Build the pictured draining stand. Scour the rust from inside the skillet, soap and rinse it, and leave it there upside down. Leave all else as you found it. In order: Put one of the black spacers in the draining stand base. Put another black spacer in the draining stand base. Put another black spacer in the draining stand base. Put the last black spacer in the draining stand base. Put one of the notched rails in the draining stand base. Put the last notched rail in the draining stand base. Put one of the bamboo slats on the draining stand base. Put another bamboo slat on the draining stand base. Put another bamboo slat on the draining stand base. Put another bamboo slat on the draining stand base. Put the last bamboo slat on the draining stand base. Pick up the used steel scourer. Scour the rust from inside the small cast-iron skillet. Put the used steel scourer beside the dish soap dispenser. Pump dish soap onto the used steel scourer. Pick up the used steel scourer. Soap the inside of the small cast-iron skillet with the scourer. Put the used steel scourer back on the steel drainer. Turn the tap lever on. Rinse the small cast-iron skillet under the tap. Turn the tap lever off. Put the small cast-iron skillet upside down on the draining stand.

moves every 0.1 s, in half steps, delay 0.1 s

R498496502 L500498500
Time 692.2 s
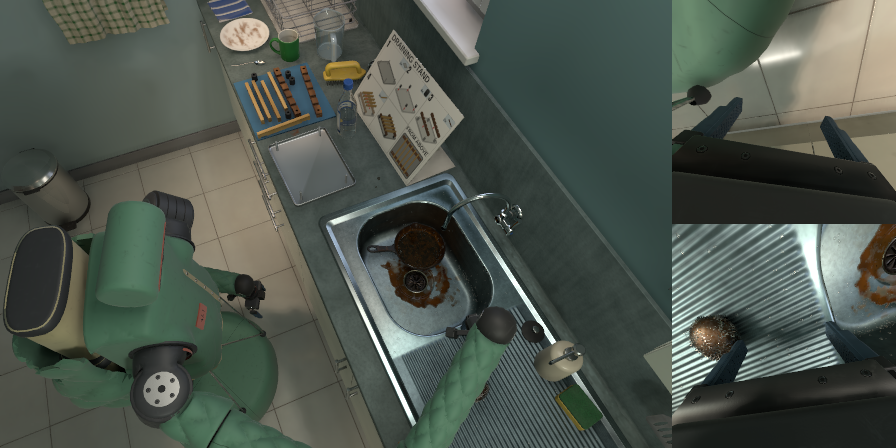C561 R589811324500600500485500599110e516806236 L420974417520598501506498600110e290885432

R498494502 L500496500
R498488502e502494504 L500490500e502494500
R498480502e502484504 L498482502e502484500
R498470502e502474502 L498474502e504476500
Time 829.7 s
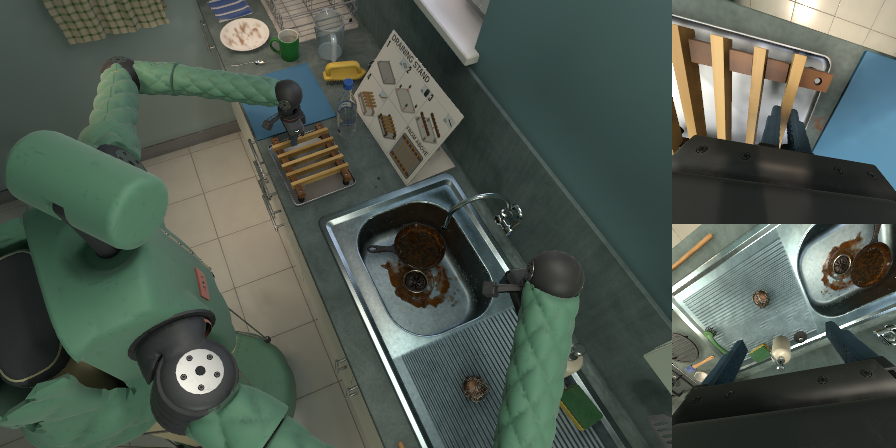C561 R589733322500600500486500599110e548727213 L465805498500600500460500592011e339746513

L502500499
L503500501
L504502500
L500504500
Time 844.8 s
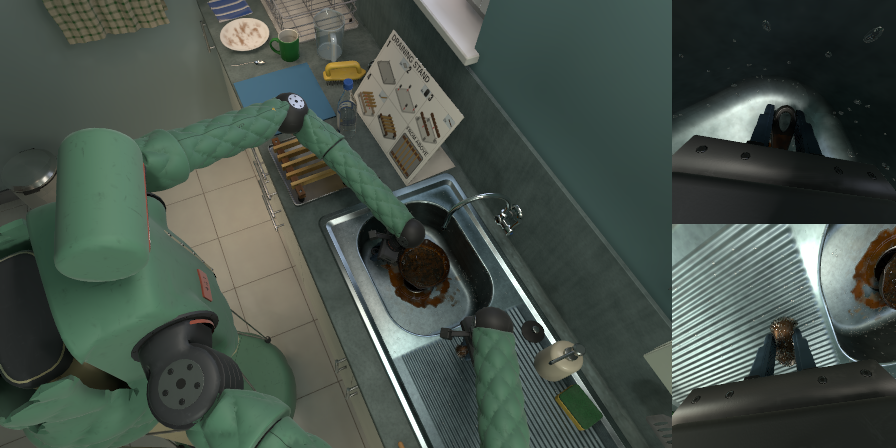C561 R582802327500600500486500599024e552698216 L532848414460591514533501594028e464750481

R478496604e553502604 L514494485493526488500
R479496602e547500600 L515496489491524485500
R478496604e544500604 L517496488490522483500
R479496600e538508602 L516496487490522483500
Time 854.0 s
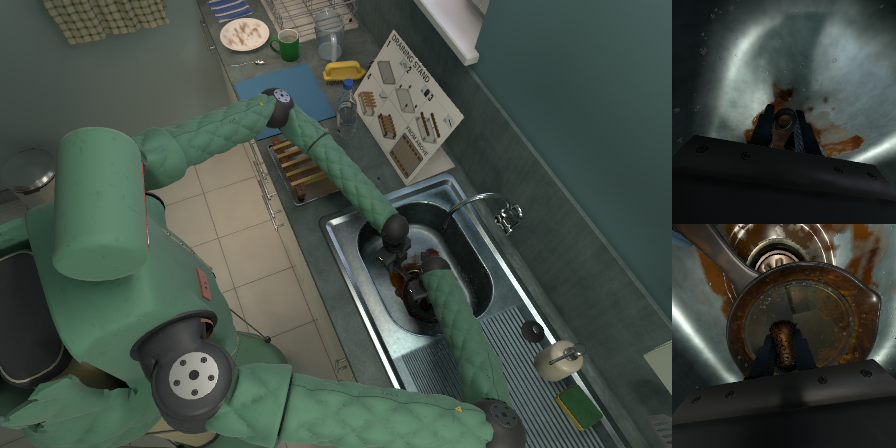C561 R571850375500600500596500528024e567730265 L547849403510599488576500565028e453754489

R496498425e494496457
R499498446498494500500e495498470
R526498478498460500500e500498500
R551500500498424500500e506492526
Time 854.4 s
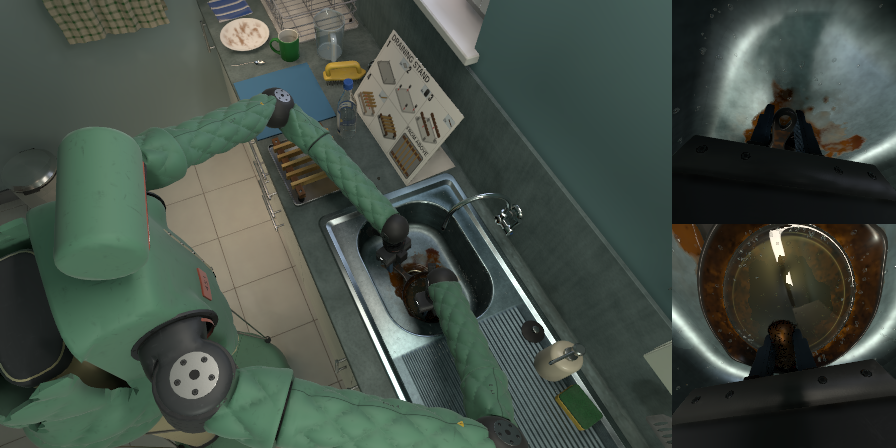C561 R573850363501600497595500531024e566728258 L547849403510599488576500565028e453754489

R559500519500402500500e510488544
R549498529500398498500e509494548
R536496538500396498500e508498551
R526498544500390498500e508502560
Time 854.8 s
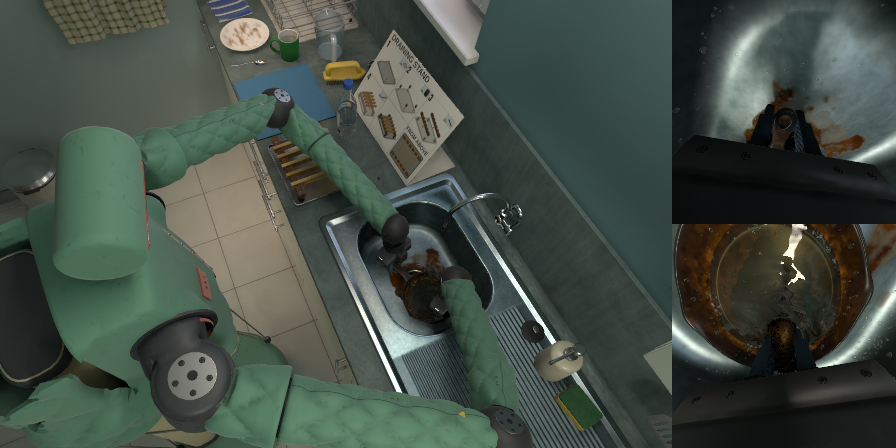C561 R584850368503600498553500585024e567725265 L547849403510599488576500565028e453754489

R517498549500388498500e506500557
R505496555501386496500e505502561
R493496554501384496500e504504559
R481498553501384496500e502504552
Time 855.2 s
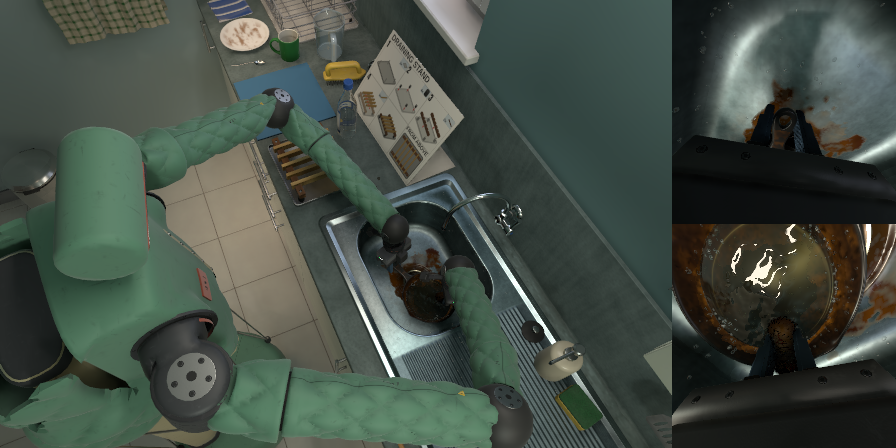C561 R586850379504600501475500597024e569723275 L548849403510599488576500565028e453754489

R468498548503382495500e501506546
R457496541505384495500e501502537
R449496531507386496500e501502523
R441496520509384498500e500506510
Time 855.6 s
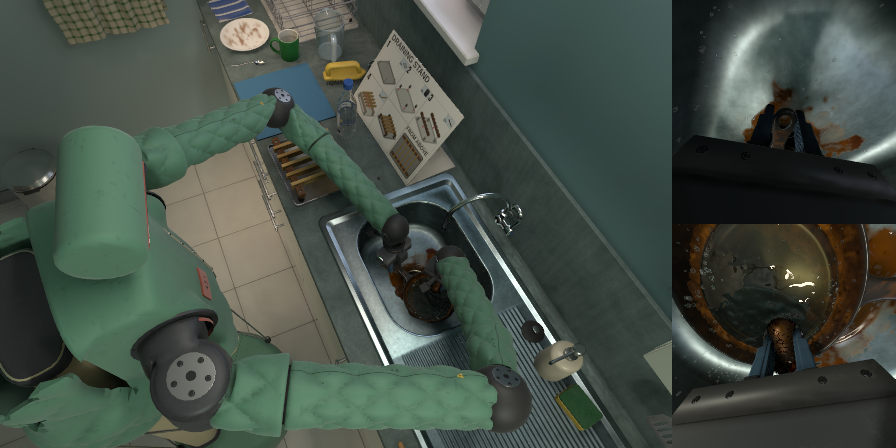C561 R580850388504600507412500547024e569721281 L548849403510599488576500565028e453754489

R438496507508382500500e500502502
R442498494506388500500e500504502
R446498485506390501500e499506496
R449498475503392503500e499506496
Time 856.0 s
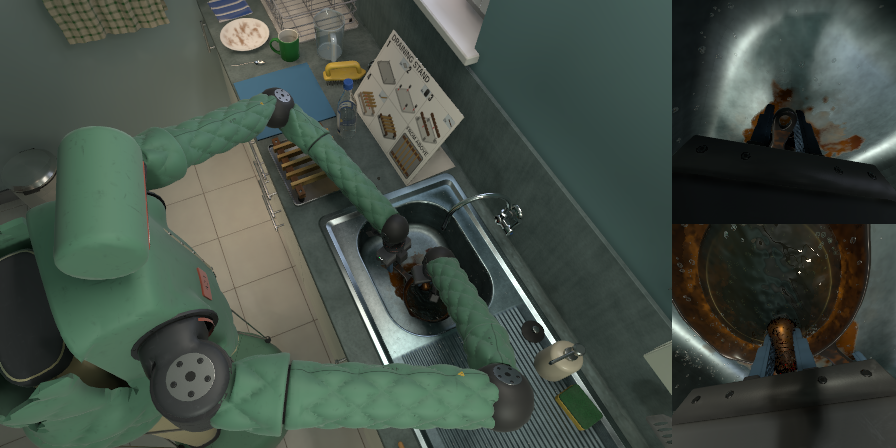C561 R569850388496599512406500467024e569720279 L547849403510599488576500565028e453754489

R454498468502392500500e500502500
R459498459499388498500
R465498450497384495500
R477498445497386495500e497518481
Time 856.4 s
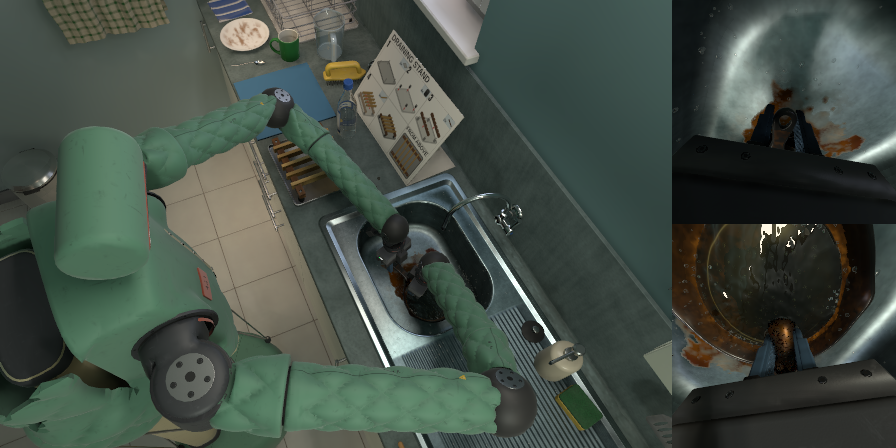C561 R561850381489599506458501409024e569718277 L547849403510599488576500565028e453754490

R488498441500386494500
R500500440501384494500
R512500443501386494500e500488490
R527500449501386494500e501480494
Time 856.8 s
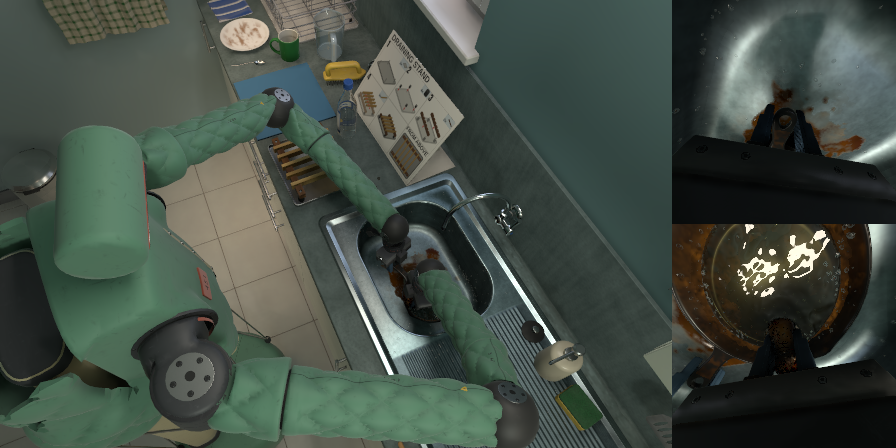C561 R560850370492600498539501408024e569717270 L547849403510599488576500565028e453754489

R537498458503390495500e501482496
R547498468503390497500
R550498480502396499500
R536498488500430498500
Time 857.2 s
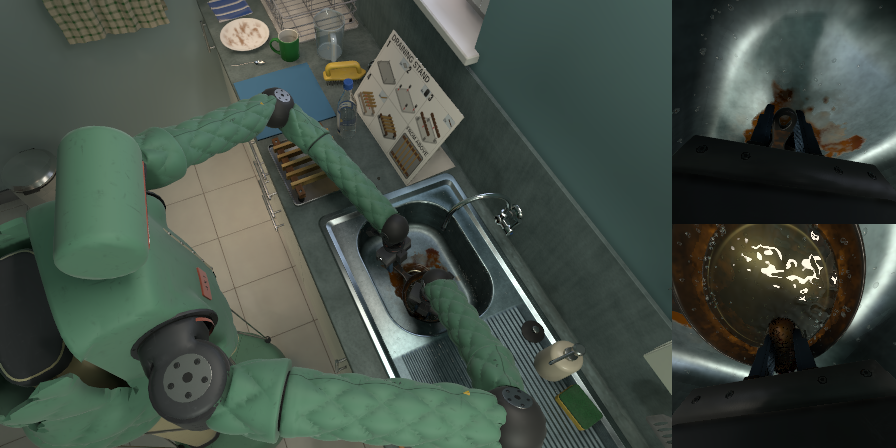C561 R569850362498600496593501464024e569713268 L547849403510599488576500565028e453754489

R514498493500470498500
hold
hold
hold
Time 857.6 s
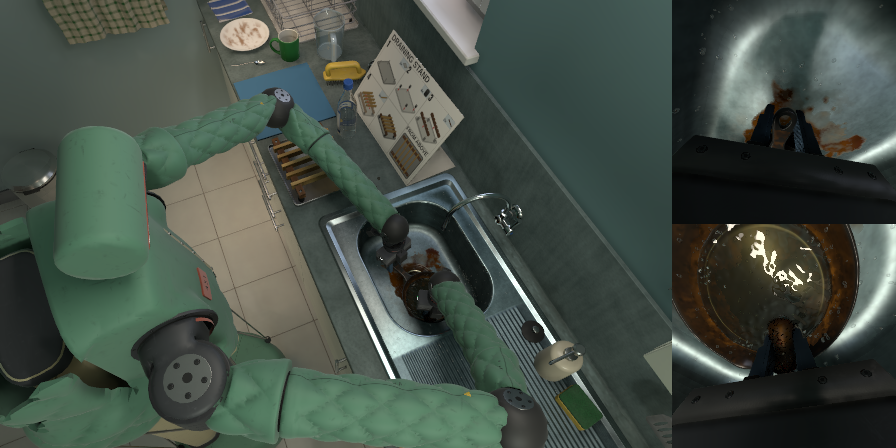C561 R573850362499600496599500486024e569712268 L547849403510599488576500565028e453754489

hold
hold
R508498502
R510498502498508500500e498528500
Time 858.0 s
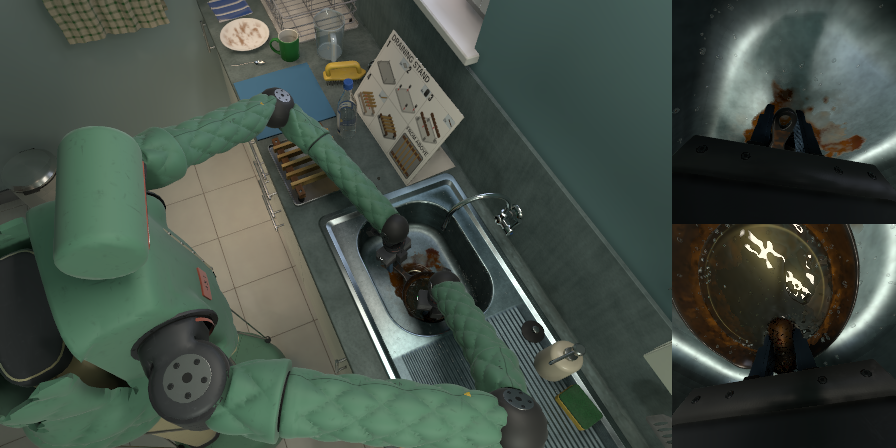C561 R573850362499600496599500486024e569712268 L547849403510599488576500565028e453754489

R476490496495544503500e491562471
R433484487491582504500e489562462
R421484501491602502500
R432490526495606503500
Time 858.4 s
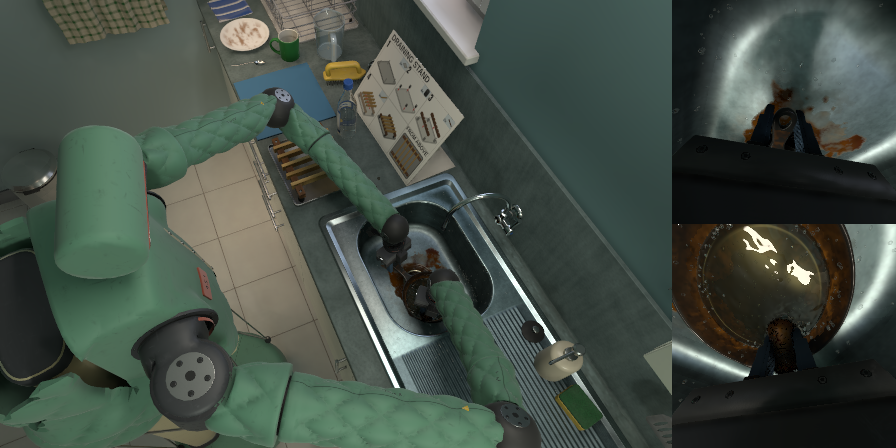C561 R566848361495600493586500449024e568721262 L547849403510599488576500565028e453754489

R445498546497612503500e499538529
R459500558497616503500e500538535
R476498564499616504500e498540533 L498498501
R488498565501616504500e497538528
